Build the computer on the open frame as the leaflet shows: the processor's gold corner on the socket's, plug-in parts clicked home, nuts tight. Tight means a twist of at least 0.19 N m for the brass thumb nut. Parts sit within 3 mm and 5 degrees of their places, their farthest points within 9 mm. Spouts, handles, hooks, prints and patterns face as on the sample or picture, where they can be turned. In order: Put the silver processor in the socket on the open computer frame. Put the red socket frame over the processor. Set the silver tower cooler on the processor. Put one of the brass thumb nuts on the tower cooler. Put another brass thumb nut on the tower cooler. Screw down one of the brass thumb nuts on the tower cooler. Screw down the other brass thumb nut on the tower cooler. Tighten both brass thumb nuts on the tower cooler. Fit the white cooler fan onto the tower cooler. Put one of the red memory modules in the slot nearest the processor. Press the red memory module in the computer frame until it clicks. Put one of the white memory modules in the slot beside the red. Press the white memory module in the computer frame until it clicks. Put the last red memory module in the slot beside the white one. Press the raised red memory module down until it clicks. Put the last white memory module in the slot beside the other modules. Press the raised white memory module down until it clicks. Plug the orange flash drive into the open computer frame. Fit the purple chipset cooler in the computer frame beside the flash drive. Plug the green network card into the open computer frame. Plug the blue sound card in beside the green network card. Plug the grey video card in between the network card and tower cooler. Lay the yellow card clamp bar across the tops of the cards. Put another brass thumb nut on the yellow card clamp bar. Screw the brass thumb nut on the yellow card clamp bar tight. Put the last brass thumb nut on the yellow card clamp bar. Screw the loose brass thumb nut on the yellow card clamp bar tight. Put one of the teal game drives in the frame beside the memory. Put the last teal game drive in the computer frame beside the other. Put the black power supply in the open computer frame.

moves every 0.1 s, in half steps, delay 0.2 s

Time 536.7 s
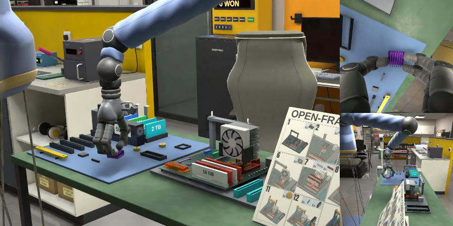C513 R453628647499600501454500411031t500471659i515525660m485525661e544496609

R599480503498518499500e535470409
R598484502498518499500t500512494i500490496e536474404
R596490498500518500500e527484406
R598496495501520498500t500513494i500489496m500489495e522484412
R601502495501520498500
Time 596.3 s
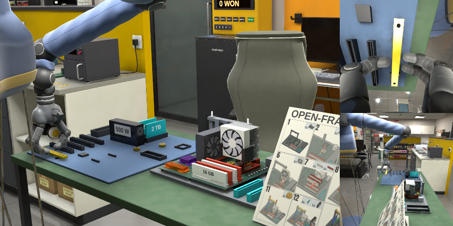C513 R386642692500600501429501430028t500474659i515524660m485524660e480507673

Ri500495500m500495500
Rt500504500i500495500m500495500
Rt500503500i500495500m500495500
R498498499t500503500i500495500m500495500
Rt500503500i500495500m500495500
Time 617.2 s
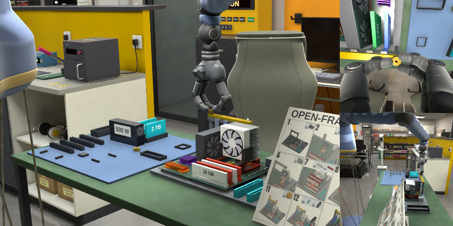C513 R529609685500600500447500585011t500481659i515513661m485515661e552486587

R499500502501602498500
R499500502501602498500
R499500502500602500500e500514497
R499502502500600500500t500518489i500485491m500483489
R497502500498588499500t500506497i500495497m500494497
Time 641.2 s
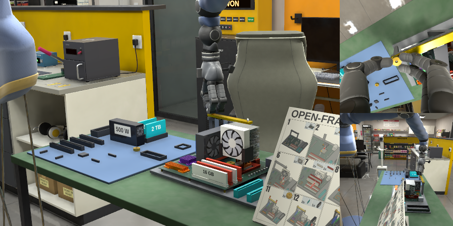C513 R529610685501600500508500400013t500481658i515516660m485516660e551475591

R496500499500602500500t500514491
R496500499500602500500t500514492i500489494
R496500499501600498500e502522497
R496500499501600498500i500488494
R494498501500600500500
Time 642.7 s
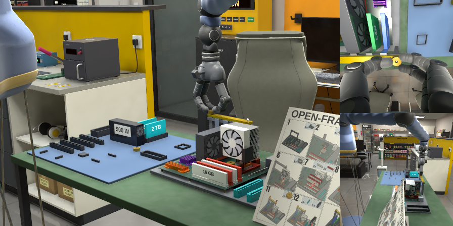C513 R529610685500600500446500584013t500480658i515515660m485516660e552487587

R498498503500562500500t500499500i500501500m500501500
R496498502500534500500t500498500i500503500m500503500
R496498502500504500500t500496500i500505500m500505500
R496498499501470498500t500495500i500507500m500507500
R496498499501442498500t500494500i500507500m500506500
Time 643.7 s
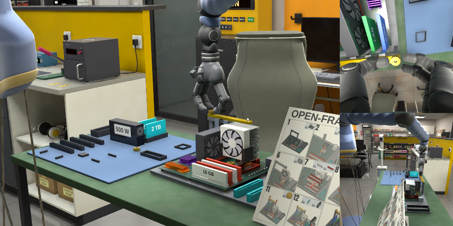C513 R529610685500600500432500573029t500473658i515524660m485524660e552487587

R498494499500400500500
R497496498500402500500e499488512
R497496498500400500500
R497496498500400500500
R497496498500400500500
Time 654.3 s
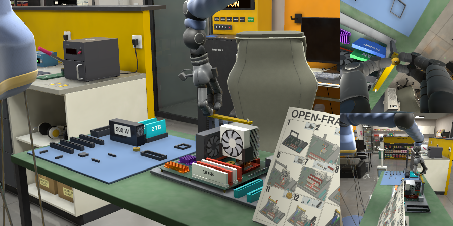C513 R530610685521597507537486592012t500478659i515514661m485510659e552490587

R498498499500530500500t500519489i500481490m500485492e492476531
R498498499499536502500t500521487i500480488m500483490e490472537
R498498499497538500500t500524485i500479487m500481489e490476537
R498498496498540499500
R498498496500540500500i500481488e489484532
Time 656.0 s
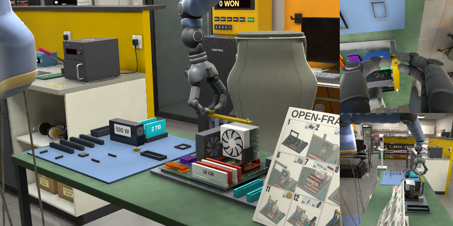C513 R529610686522597494579486559013t500477659i515510660m485514661e548482600

Rt500492499i500515499m500510499
Rt500495499i500515499
Rt500500499i500511500
Rt500504500i500502501m500502500
hold
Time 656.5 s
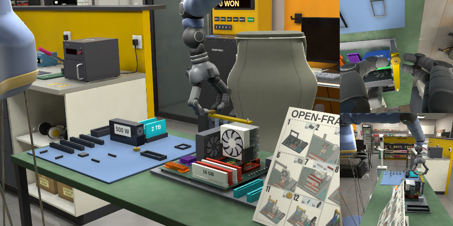C513 R530610685521597494580486559032t500470658i515525659m485524660e548482600

Ri500498500
hold
Ri500499500
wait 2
R496490499
R496484499
R483472500500492500500
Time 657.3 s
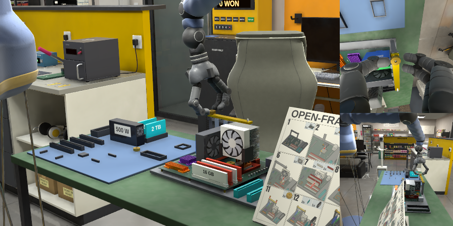C513 R530610685521597494580486559028t500474659i515525660m485525660e548482600

R466464500500482500500
R434466499500460503500
R408476500499438504500
R397488501499424504500
R402496505500420507500e491456518
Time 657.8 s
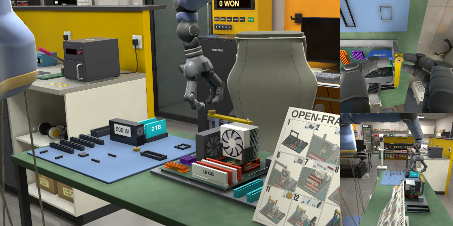C513 R523604685521598497571487569028t500474659i515525660m485525660e549479599

R409506505497420510500e493454517
R416508506496422509500e494484515
R418520504494422508500e495512514
R424522509494422508500e492514521
R426532510492420507500e486516532
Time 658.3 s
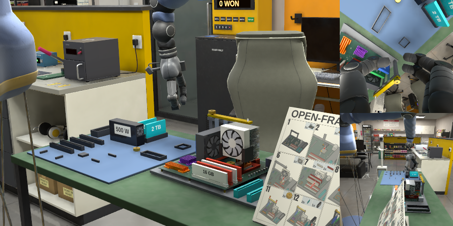C513 R498604687514599508509491599028t500474659i515525660m485525660e547474604

R429532515492422507500
R431544513492422504500e477522548
R433546517492422504500e472520559
R433554517492422504500e463520567
R435562517492422501500
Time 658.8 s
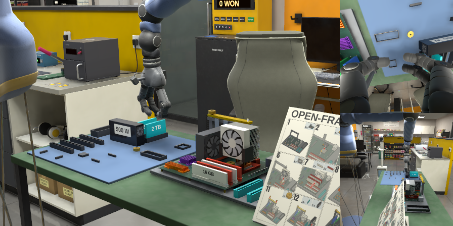C513 R478615691502600506436496577028t500474659i515525660m485525660e540478619

R442566515494426498500
R451566513496434499500e458530561
R465564507497448500500e463534547
R480550503500466500500e478528526
R490528500503484500500
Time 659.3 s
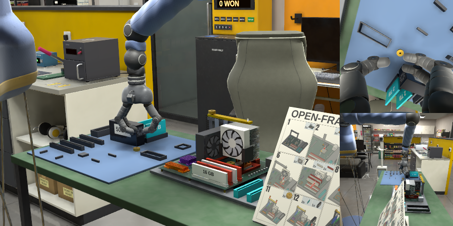C513 R464632695500600499402500522028t500474659i515525660m485525660e528485636

hold
R498494499502500501500
hold
R498498499500500500500
hold
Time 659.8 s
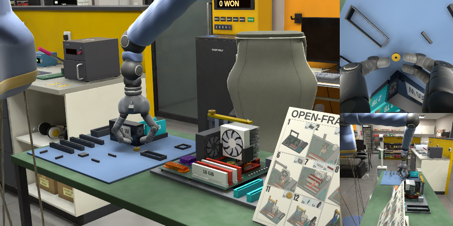C513 R462638695500600500401500511028t500474659i515525660m485525660e527487638

R498510499
R498520496
R498524496
R498516499e503528492
R497510500e508532486
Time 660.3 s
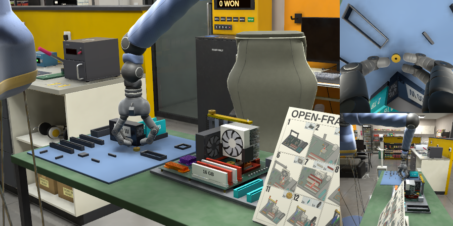C513 R462640695499600500401499511028t500474659i515525660m485525660e527489638

R498506499e509528484
Re504520491
hold
hold
Rt500504500i500496500m500495500
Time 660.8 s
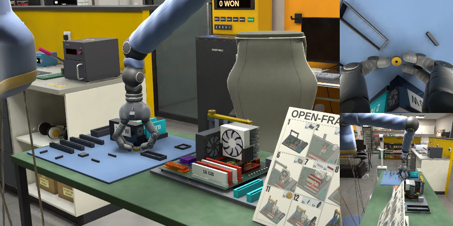C513 R462644695499600500401499511028t500474659i515525660m485525660e528495636

Rt500505500i500495500
Ri500495500m500494500
Rt500503500i500495500m500494500
Rt500503500i500495500m500494500
Rt500503500i500495500m500494500
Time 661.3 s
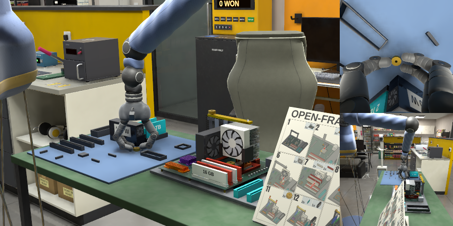C513 R462644695500600500401500511019t500478659i515520660m485519661e528495636

Rt500499500i500495500m500494500
Rt500499500i500499500m500499500
Rt500502499i500499499m500499499
Rt500505497i500499498m500498497
Rt500506497i500497498m500497497
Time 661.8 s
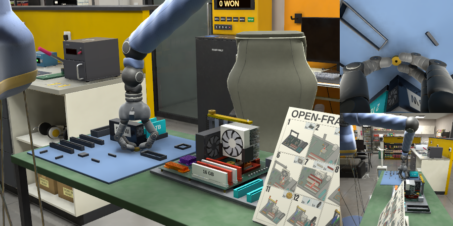C513 R462643695500600500401500511013t500479659i515515660m485514661e528495636

R497494498
R497490498i500495498m500495498
R498484499t500504499
R497480500
R496476499
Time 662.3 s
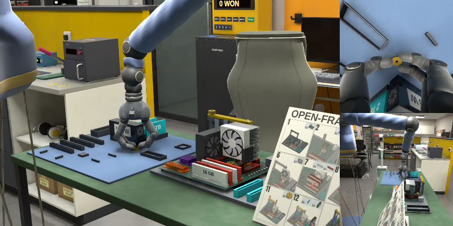C513 R462643695500600500401500511012t500481658i515515660m485515661e528494635

R497474498i500496498
R498482499
hold
hold
R498496499
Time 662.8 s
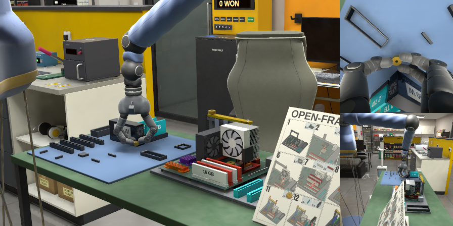C513 R462638695499600500401499511012t500480658i515515660m485515661e529492635

R500492497500498500500
R508468496500490500500
R520444490500480500500e516460482
R537428483500470500500e528444466
R552428476500464500500e534440453
R560434472500460500500i500495497
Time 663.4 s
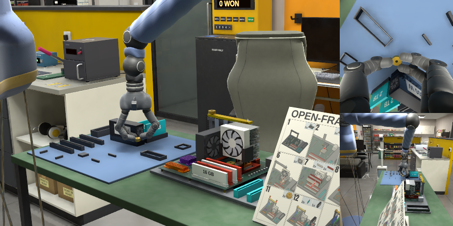C513 R464633694499600500400499504012t500481658i515515661m485515661e531487632

R562442473498460499500
R562448473498458499500
R561452475498460499500e532478439
R559454474498460499500e534494433
R556458474500460500500e530492435
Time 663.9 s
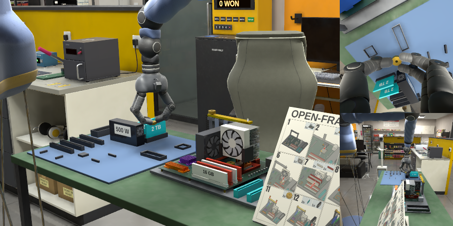C513 R480617688500600500405500469012t500480658i515515660m485515661e540473618

R558460475500460500500e525484439
R557462477498460499500e521480448
R558460475498460499500e519478447
R555462476500460500500e518476446
R556470474500460500500e515486449
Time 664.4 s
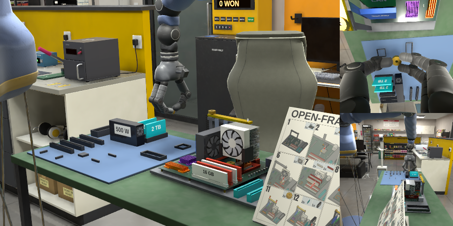C513 R498605681499600500425499434012t500480658i515515660m485514661e548467599

R557464477500460497500
R558468475500460497500
R559472474498460499500
R561470475500460500500
R562472473500460500500e510490450
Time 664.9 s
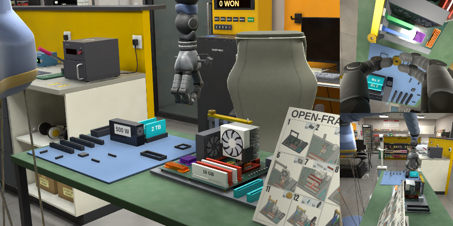C513 R513598674500600500454500411012t500480658i515515660m485514661e552463585

R563476472501460498500e509488447
R566480471501460498500e510510446
R568484468500460500500e511528444
R572490466498460499500
R576498464500458497500
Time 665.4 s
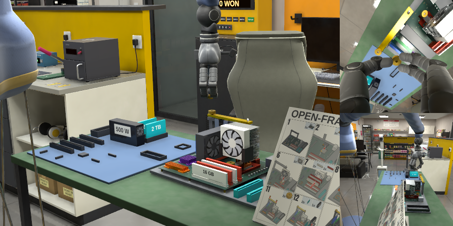C513 R531592667500600500489500401012t500480658i515515660m485514661e555464569

R576506464501460498500
R572522466500462500500
R563538469500464500500
R540548480501472498500e503532490
R521546488501480498500e502530497
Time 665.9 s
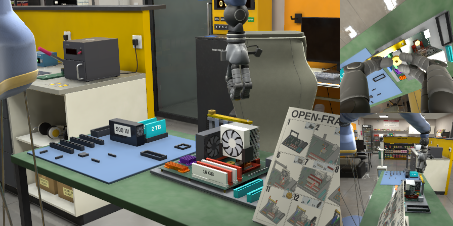C513 R551595659499600500525500403012t500480658i515515660m485514661e557468559

R504528495500490497500e501520506
R498506499500496497500e500508507
Rt500503499m500495497
Rt500502500i500496498
R497498498
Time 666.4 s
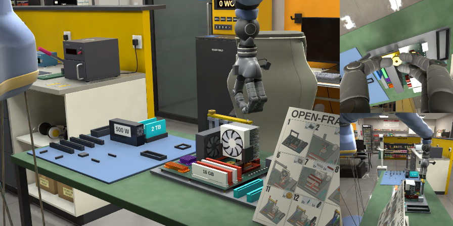C513 R556603656500600500537500407012t500480658i515515660m485514661e557471558

R498504499
R500512500t500503499m500496498
R497512500500498500500
R496508499
R496506499
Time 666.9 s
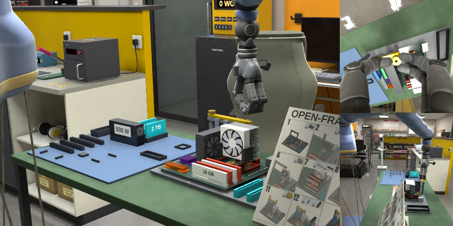C513 R556605656500600500537500407012t500480659i515515660m485514661e557472559

R497506498
R497506498
R498504499
R498502499
hold
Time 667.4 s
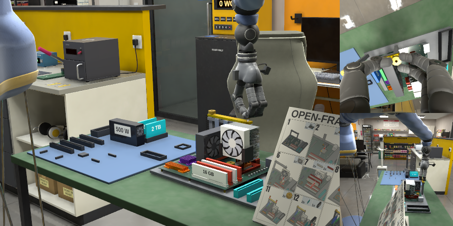C513 R556608656500600500538500407012t500480659i515515660m485514661e557473560

hold
hold
R496498499501526498500t500508496i500493496m500493496
R496500499501554498500t500514492i500488493m500488493
R496502499500576500500t500519489i500483490m500483490e502506501
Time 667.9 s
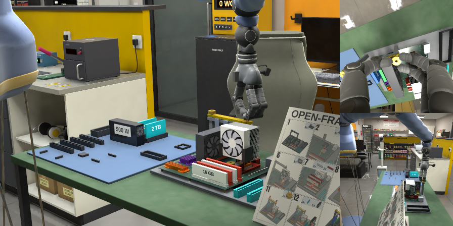C513 R556609656500600500536500407012t500480659i515515660m485514661e557474560

R496500499500590500500t500522486i500481488m500480488
R496500499500600500500
R496500499500602500500
R496500499500600500500
R496500499500600500500e502506501
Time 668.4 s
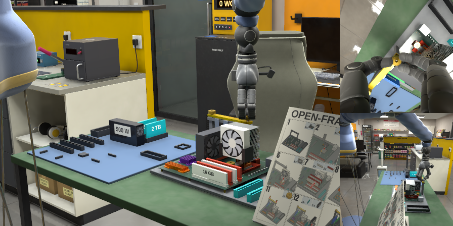C513 R556609656501600500462500408011t500481659i515515660m485514661e557476559

R496500499501600498500
R496500499501600498500
R496500499500600500500
R496500499500602500500e501508506
R496500499500602500500
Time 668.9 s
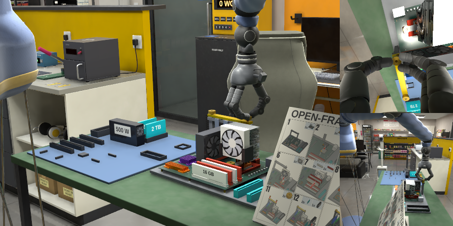C513 R556609656501600500407501463011t500481659i515515660m485514661e557478558

R496500499500600500500
R496500499500600500500
R496500499500600500500e500510503
R496500499500600500500
R496500499500602500500
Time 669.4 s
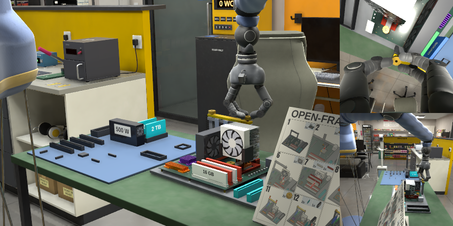C513 R556609656501600500419501558011t500481659i515515660m485514661e557480557

R496500499500602500500e500510503
R496500499500600500500
R494500501500600500500
R494500501501600498500e500508503
R496500499501600498500
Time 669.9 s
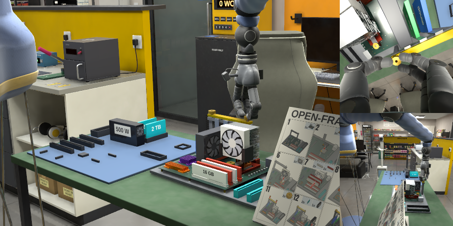C513 R556609656500600500487500599011t500481659i515515660m485514661e557482557

R496500499500600500500
R496500499500598500500t500517490i500485491m500485491e499508504
R494500501500586500500t500506497i500495497m500494497
R494500501502568501500t500499500i500501500m500501500
R494500501502540501500t500498500i500502500m500502500
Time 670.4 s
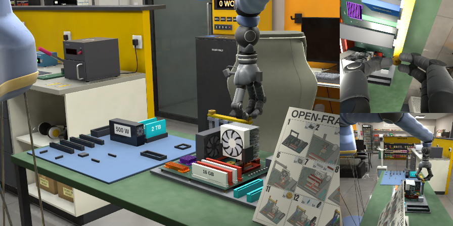C513 R556609656500600500570500572011t500481659i515515660m485514661e557484556

R496500499500510500500t500496500i500504500m500504500
R497500500500476500500t500495500i500505500m500505500
R497500500500448500500t500492500i500508500m500510500
R497498498500424500500t500497500m500507500e501494506
R495496496500408500500
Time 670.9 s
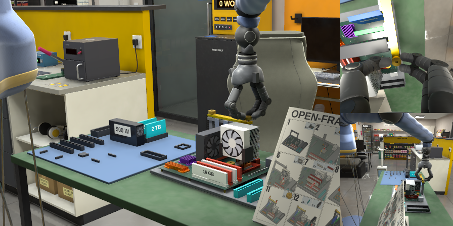C513 R556609657500600500585500552019t500477659i515518660m485518661e557484556

R497494498501404498500
R498494499500402500500e500492510
R497498498498402499500
R497496500500404500500
R497496500500404500500e500494507
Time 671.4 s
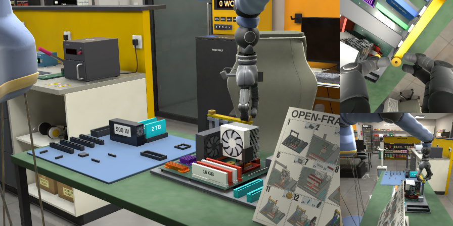C513 R556609656500600500513500599028t500474659i515524660m485525661e557482557

R498496499500404500500
R497496498500402500500
R498498496500404500500
R498496499500402500500e500492507
R497496498500402500500
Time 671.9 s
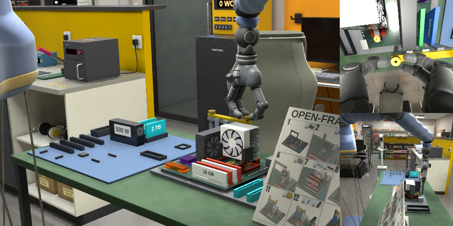C513 R556609656500600500439500579028t500474659i515524660m485525661e557481557

R496496499500402500500
R496498499500402500500e500496507
R498496499501404498500
R498496499501404498500
R497496498500404500500e497492508
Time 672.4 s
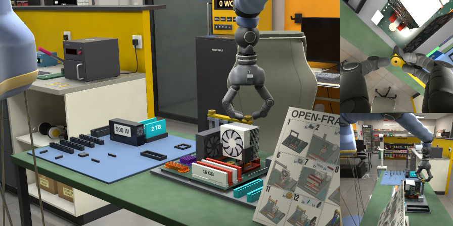C513 R556609657500600500400500493028t500474659i515524660m485525661e557478558

R496496499500402500500
R497496500500400500500
R497498498500402500500
R498496499500404500500e500488507
R497496498500404500500
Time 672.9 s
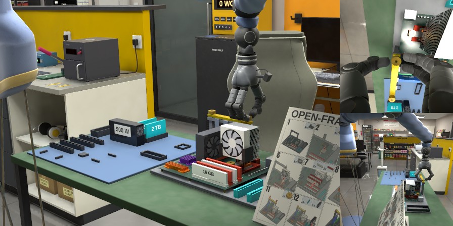C513 R556609657500600500436500423028t500474659i515524660m485525661e557477559

R497494500501404498500
R497496498500402500500
R497496498500402500500e500490507
R497496498500402500500t500503500i500499500m500498500
R497496500500402500500t500507500i500495500m500494500
